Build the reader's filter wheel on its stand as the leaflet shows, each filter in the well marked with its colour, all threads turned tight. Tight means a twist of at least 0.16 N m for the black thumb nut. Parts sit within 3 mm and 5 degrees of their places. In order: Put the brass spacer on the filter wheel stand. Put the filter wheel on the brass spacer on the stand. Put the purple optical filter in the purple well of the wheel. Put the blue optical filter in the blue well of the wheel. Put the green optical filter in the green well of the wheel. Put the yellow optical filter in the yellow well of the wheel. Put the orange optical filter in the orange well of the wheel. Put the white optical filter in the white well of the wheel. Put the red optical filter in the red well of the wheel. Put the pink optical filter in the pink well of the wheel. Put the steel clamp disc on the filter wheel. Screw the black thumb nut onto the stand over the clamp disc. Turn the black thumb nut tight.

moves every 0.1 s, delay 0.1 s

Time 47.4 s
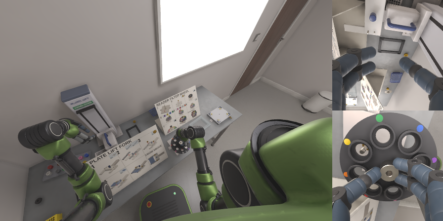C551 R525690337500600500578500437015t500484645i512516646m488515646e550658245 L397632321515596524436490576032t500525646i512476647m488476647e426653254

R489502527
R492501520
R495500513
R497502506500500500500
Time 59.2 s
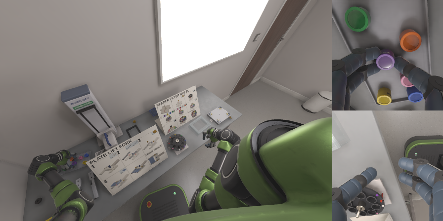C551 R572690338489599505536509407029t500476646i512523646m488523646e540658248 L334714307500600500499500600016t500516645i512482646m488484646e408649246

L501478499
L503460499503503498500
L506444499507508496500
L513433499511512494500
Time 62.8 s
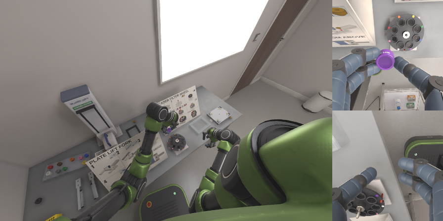C551 R572690338489599505536509407029t500476646i512523646m488523646e539658248 L510653339498600503590501543016t500516645i512482646m488484646e464647266

L557562503497507502500
L548568502497507501500
L538572501498507501500t500492498m500507498
L527571500499506500500
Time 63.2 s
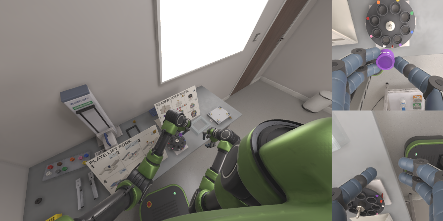C551 R572690338489599505536509407029t500476646i512523646m488523646e539658248 L527673340495600499593505536016t500516645i512482646m488484646e469646266

L516565500500505499500
L507551499
L502531500
hold
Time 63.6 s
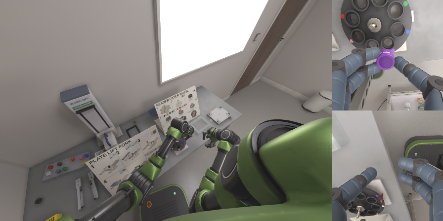C551 R572690338489599505536509407029t500476646i512523646m488523646e539658248 L532691340495600499595505532016t500516646i512482646m488484646e470646264

Lt500494498i500506498m500504498
L499501499
hold
hold
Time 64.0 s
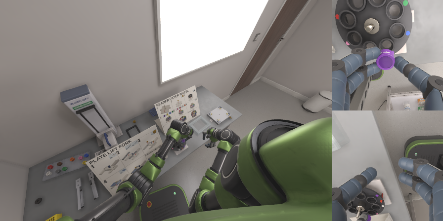C551 R572690338489599505536509407029t500476646i512523646m488523646e539658248 L532692340496600499595504532016t500516646i512482646m488484646e469646264

hold
L498499499
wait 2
L498505498501500498500
L498511497502500496500
L497518497502500496500
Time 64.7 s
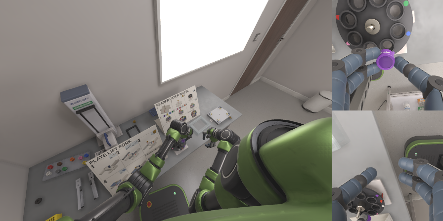C551 R572690338489599505536509407029t500476646i512523646m488523646e539658248 L531693340497600500595503532016t500516646i512482646m488484646e468647263

L498521498
L499521499
L499520499
L499514498
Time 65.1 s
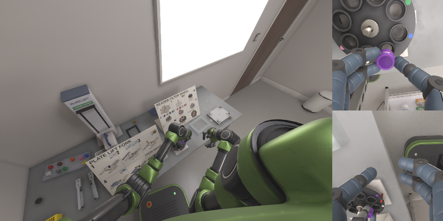C551 R572690338489599505536509407029t500476646i512523646m488523646e539658248 L531699340500600501595500532016t500516646i512482646m488484646e467648262

L499507498
hold
hold
hold
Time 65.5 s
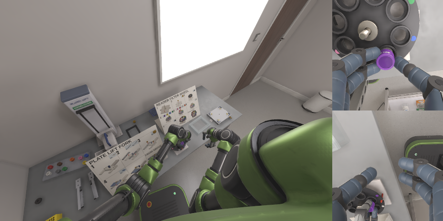C551 R572690338489599505536509407029t500476646i512523646m488523646e539658248 L531702340500600501595500532016t500516646i512482646m488484646e467648261

L501501499502500500500
L502503498504500501500
L502505498
L501506498
L500506499
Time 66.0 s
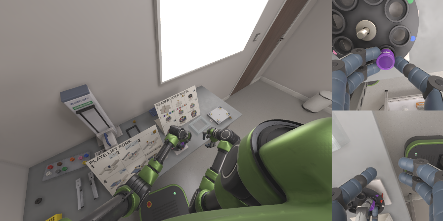C551 R572690338489599505536509407029t500476646i512523646m488523646e539658248 L532703340499600504595500532016t500516646i512482646m488484646e467649260

L500506499
hold
hold
hold
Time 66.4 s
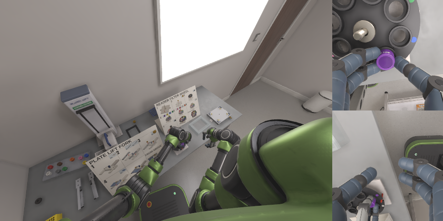C551 R572690338489599505536509407029t500476646i512523646m488523646e539658248 L532705340499600504595500532016t500516646i512482646m488484646e467649260

Lt500495498i500505499m500503499
L499500499500499500500t500498500i500502500m500501500
Lt500501500i500499500m500499500
L499500499500498500500t500502500i500498500m500498500
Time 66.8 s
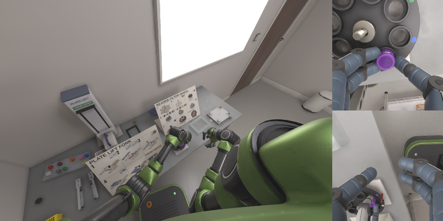C551 R572690338489599505536509407029t500476646i512523646m488523646e539658248 L532705340499600504595500532018t500517646i512482646m488483646e467649260

Lt500503500i500496500m500496500
L500499499500498500500t500504500i500496500m500495500
L500498499500498500500
L500494499t500503499i500501500m500498500
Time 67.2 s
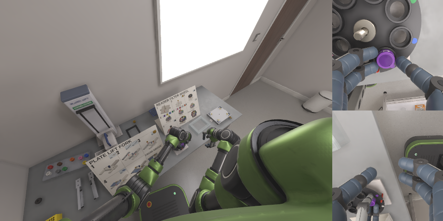C551 R572690338489599505536509407029t500476646i512523646m488523646e539658248 L532705340498600504594500534026t500521646i512477647m488479646e467649260

L499484499500501500500i500501500
L499471499501503500500
L499453499502500500500
L497439499503495500500
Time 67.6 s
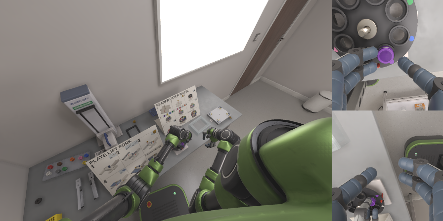C551 R572690338489599505536509407029t500476646i512523646m488523646e539658248 L532698340498600505594500533028t500523645i512478646m488478646e467649260

L491427498504489500500m500500501
L484421498505485500500
L474420498506484500500
L464423498506485500500
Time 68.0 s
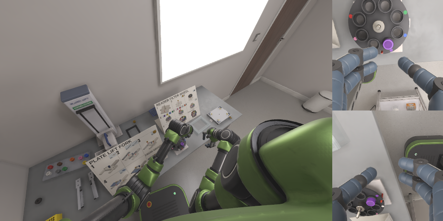C551 R572690338489599505536509407029t500476646i512523646m488523646e539658248 L528674340498599510589497545028t500523645i512478646m488478647e467649259

L453428497506486500500
L444434496505488500500
L436442496505490500500
L430450494504491500500
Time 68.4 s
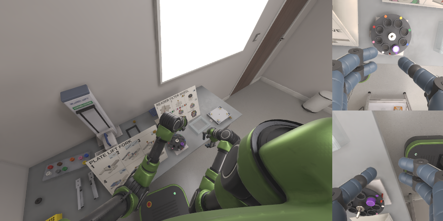C551 R572690338489599505536509407029t500476646i512523646m488523646e539658248 L512653339497599516582493557028t500523645i512478646m488478647e464650260

L425458493504492500500
L421464492504493499500
L418471491504494499500
L416478490503495499500
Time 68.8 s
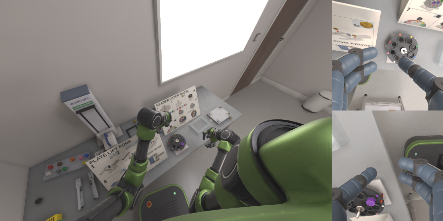C551 R572690338489599505536509407029t500476646i512523646m488523646e539658248 L489640338497598521577489563028t500523645i512478646m488478647e456651260

L414484488502496500500
L413489487502496500500
L413494486502496499500
L414499485501496499500
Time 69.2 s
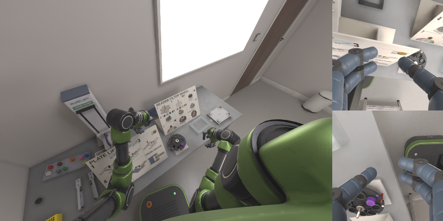C551 R572690338488599505536509407029t500476646i512523646m488523646e540658248 L462636334497597523574486566028t500523645i512478646m488478647e446653258

L414504484501496499500
L415507483500495499500
L415511482500495498500
L416514482500494498500
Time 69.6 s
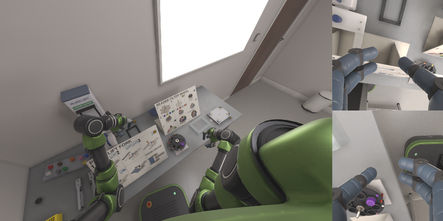C551 R572690338489599505536509407029t500476646i512523646m488523646e540658248 L435638329499597524570484569028t500523645i512478646m488478647e437655253

L417518483499493498500
L418522484499492498500
L419525485498490498500
L420528485497489498500
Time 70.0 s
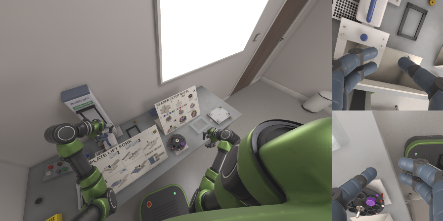C551 R572690338489599505536509407029t500476646i512523646m488523646e540658248 L409644325500597523564482575028t500523645i512478646m488478647e430655248

L421532487497487497500
L422535489496486497500
L424539491496483497500
L426542494495481497500
